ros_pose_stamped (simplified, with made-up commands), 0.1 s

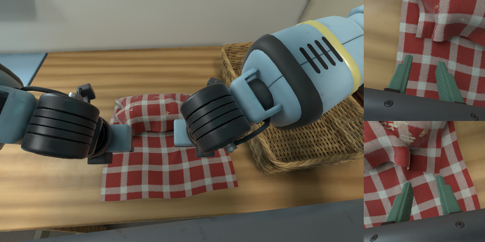R 406 -71 50, 35 -3 -94, -9 -100 0, 36. L 414 122 48, 35 -3 -94, -8 -100 0, 36. Base. Camera 205 -8 437, 56 -6 -83, -11 -99 0
right_pose: {position: {x: 0.4056, y: -0.0713, z: 0.0504}, orientation: {x: 0.983, y: -0.042, z: 0.179, w: 0.010}}
right_gripper: {position: 0.0355}
left_pose: {position: {x: 0.4139, y: 0.1216, z: 0.0479}, orientation: {x: 0.983, y: -0.037, z: 0.177, w: 0.008}}
left_gripper: {position: 0.0364}
base: {forward: 0.0000, left: 0.0000, turn_left: 0.000}

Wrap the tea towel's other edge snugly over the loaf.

right_pose: {position: {x: 0.3777, y: -0.0794, z: 0.0515}, orientation: {x: 0.994, y: -0.040, z: 0.106, w: 0.009}}
left_pose: {position: {x: 0.3869, y: 0.1277, z: 0.0484}, orientation: {x: 0.994, y: -0.037, z: 0.104, w: 0.004}}
base: {forward: -0.0001, left: 0.0000, turn_left: 0.000}
